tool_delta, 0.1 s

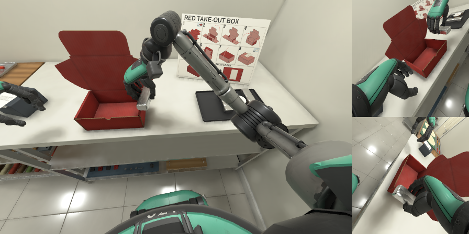R -103 293 312, 9 99 10, -99 9 5, 34, tips 15 21 124, 21 71 126, 4 70 126, -13 70 122, -28 67 109. L -409 277 215, 23 97 2, -39 11 -91, 41, tips 14 -19 125, 21 -75 126, 4 -75 125, -12 -75 122, -28 -76 109. Base. Head -11 46. Camera 429, 2 79 61, 100 -2 0

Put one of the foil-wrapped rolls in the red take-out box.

R494551504502498495485t498512497i500493499m500496499r500498500l500500500 L500500500500500500499t500500500i500500500m500500500r500500500l500500500 B500500500 E499500
